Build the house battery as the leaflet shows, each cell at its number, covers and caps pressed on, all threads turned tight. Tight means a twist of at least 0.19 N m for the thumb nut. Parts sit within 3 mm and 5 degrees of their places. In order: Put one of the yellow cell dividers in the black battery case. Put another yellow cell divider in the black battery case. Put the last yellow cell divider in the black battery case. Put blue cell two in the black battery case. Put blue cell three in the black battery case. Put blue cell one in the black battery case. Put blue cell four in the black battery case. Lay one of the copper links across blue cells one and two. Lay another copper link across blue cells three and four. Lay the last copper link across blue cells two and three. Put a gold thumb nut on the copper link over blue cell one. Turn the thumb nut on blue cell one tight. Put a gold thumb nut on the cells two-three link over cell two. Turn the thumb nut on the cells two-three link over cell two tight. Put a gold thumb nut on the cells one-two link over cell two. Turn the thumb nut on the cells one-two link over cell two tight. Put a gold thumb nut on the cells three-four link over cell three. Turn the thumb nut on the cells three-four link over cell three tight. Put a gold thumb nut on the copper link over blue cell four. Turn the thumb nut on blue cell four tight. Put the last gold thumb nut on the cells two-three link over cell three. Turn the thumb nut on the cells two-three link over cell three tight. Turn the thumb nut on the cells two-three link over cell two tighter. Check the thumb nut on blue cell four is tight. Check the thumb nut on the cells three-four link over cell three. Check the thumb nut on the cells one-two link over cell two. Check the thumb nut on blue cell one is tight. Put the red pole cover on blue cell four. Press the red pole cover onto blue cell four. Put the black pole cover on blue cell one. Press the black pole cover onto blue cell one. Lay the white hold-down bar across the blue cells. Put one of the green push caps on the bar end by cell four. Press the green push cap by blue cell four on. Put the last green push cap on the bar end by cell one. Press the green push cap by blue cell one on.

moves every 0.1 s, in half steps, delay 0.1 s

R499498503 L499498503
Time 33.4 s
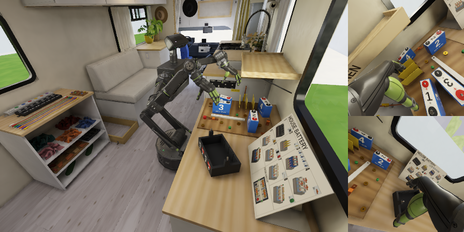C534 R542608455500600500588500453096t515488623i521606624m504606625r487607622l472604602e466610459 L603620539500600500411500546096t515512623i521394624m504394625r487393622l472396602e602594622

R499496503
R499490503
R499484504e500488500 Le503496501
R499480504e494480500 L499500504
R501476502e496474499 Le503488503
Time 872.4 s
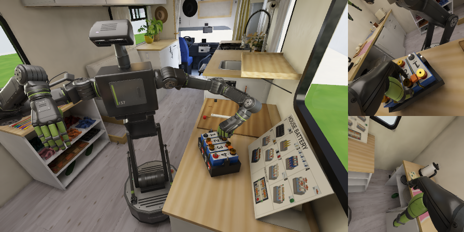C534 R397581359500600500555500416096t515488623i521606624m504606625r487607622l472604602e320572390 L562645416500600501599500514021t516478624i515428625m506457573r490459563l478460556e560599483

Ll500500502
L499492503
L499482503
L498464501
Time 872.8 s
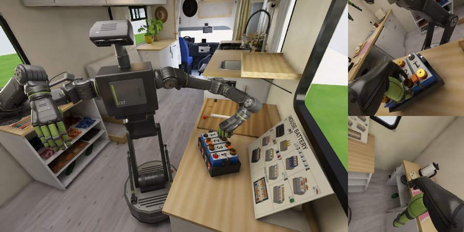C534 R397581359500600500555500416096t515488623i521606624m504606625r487607622l472604602e320572390 L562644416500600501599500514020t515478624i515428625m506457574r490460566l478460558e560599483

L498444501l501501501e508480497
L496450501e508476499
L496476501
hold
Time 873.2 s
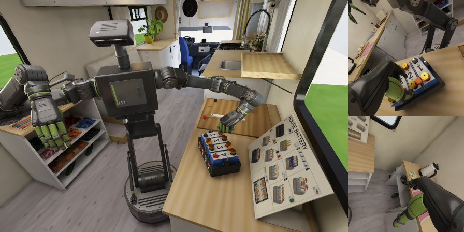C534 R397581359500600500555500416096t515488623i521606624m504606625r487607622l472604602e320572390 L562635416500600501599500514020t515478624i515428625m506457574r490460566l479461559e561595483

hold
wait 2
L500496500
hold
hold
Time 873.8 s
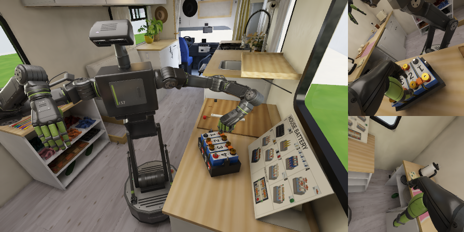C534 R397581359500600500555500416096t515488623i521606624m504606625r487607622l472604602e320572390 L562635416500600501599500514020t515478624i515428625m506457574r490460566l479461559e561595483

hold
B496503500
B486509500
B475516500
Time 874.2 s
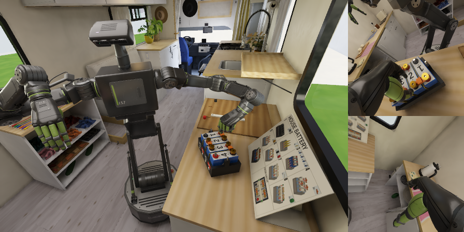C534 R398581360500600501555501416096t515488623i521606624m504606625r487607622l472604602e321572393 L562635417500600501599500514020t515478624i515428625m506457574r490460566l479461559e563595485

Lm500500501 B472518500
B480513500
hold
hold
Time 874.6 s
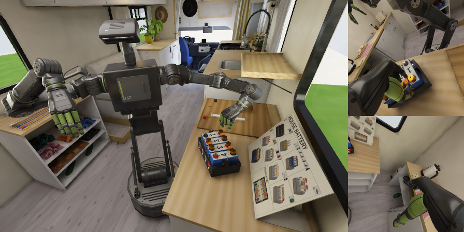C534 R403579374499600498555499416096t515488623i521606624m504606625r487607622l472604602e325572403 L568635431499600500599501514020t515478624i515429625m507457574r490460566l479461559e566595495

hold
hold
hold
hold
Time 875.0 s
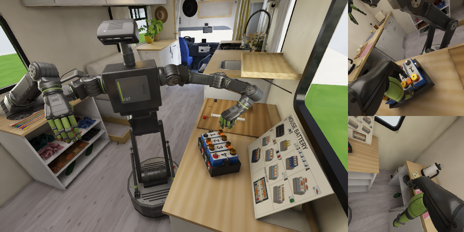C534 R401581369500600500555500416096t515488623i521606624m504606625r487607622l472604602e325572402 L566635426500600501599500514020t515478624i515429625m507457574r490460566l479461559e566595494

hold
hold
hold
hold
